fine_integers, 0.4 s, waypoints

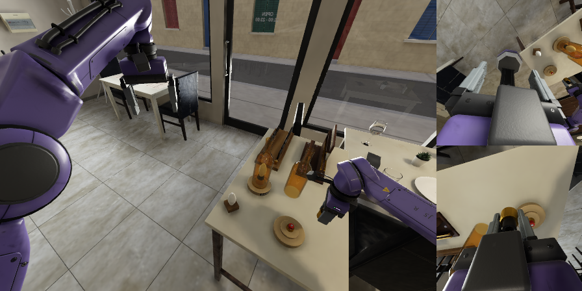R 366 -422 118, 0 0 -100, -73 68 -1, 37. L 578 90 456, 0 0 -100, 0 -100 0, 94. Base. Camera 134 -14 657, 77 -12 -62, -16 -99 0
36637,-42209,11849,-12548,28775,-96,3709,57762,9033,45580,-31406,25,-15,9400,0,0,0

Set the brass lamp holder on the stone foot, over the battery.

37372,-32869,10492,-23992,20394,-32,2750,57843,9050,45553,-31411,19,-25,9400,-3,0,5
